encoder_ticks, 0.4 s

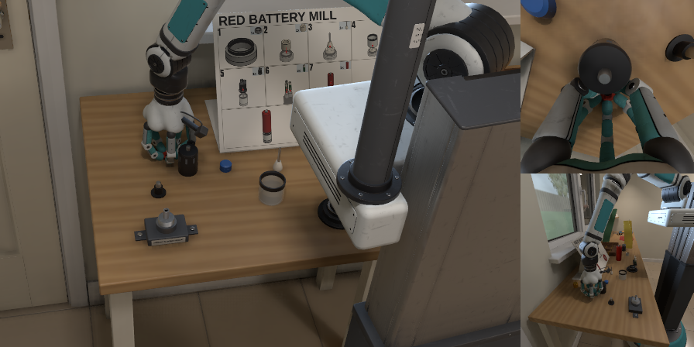R joints -36 71 83 0 26 -30, 517 329 15, 0 0 -100, 42 91 0, 20, tips 0 -17 147, 17 -5 147, 11 15 147, -11 15 147, -17 -6 146. Torso joints 866. Base. Camera -730 631 1149, 68 -28 -68, -32 -95 8
1643,2854,2990,2052,2345,1705,20,0,-17,147,17,-5,147,11,15,147,-11,15,147,-17,-6,146,866,0,0,2048

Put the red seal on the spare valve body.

1643,2846,2998,2050,2346,1706,5,0,-12,144,10,-4,142,6,9,143,-7,10,143,-11,-3,142,866,0,0,2048
